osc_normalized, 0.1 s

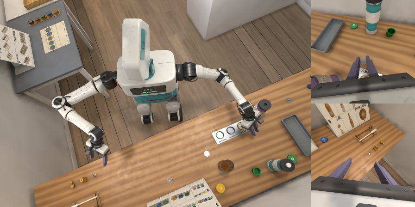R 504 -366 221, 48 -28 -83, -50 -86 0, 90. L 384 656 95, 43 39 -81, 68 -73 1, 24. Base. Camera 584 133 1389, -34 -9 -94, 6 99 -12

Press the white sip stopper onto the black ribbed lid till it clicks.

[0.000, 0.000, 0.000, 0.000, 0.000, 0.000, -0.40, -0.075, 0.011, 0.114, -0.005, 0.011, 0.026, 0.99, 0.000, 0.000, 0.000]
